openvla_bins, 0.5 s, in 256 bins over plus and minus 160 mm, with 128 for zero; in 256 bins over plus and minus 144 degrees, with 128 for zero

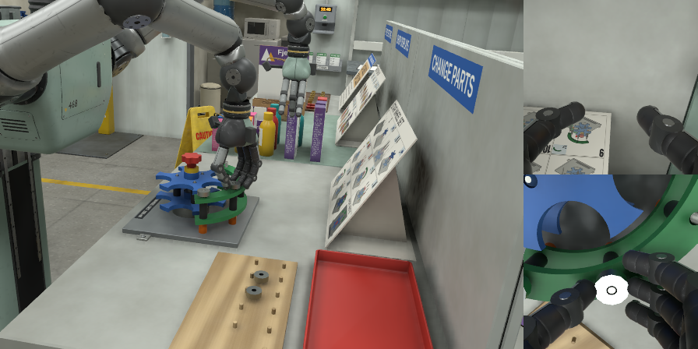R -62 13 1074, -6 94 33, 72 -19 67, 23, tips 0 -20 145, 23 18 146, 0 20 147, -23 18 146. L 90 -185 1366, -6 94 33, 16 -31 94, 41, tips 0 30 145, 23 -102 129, 0 -28 146, -23 -100 131. Base. Camera 495, 6 -94 -34

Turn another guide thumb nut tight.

128 128 128 127 153 137 50 128 124 129 128 128 128 128 132 129 128 129 128 128 128 128 128 128 128 83 128 128 128 128 128 128 128 128 128 128 128 128 128 128 128
